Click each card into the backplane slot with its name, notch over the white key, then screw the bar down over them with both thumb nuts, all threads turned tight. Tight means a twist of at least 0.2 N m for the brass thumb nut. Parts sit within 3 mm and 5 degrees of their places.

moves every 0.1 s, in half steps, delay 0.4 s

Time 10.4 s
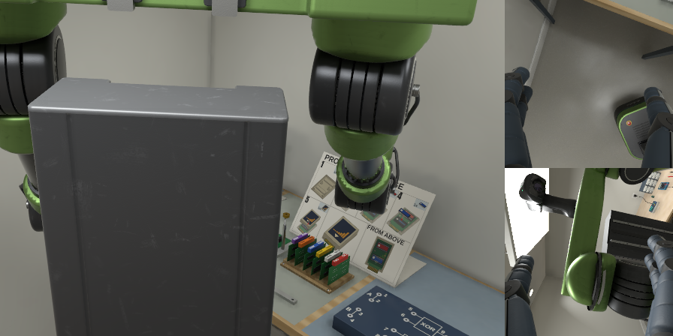C524 R537509462437494423474596514126t500425646i512574647m488574647e561608482 L425675566509594534587509452126t500575645i512426647m488426647e420620470

R486608658401470535500
R470638658398472527500
R453670650396472521500
R440700635393472513500
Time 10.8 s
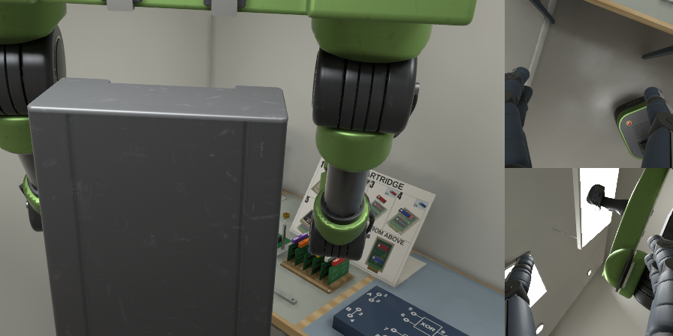C524 R541512483460442429452579462126t500425646i512574647m488574647e548624465 L425675566509594534587509452126t500575645i512426647m488426647e420620470

R425730612392472507500
R414756585392470501500
R405778552393466495500
R403794518393460493500
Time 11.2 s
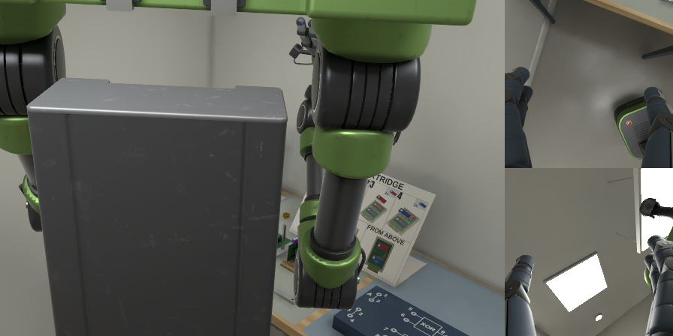C524 R537534510481407468453537420126t500425646i512574647m488574647e541634441 L425675566509594534587509452126t500575645i512426647m488426647e420620470

R408806484389452500500
R425798460385440516500
R453756457388436544500
R481692474396444567500
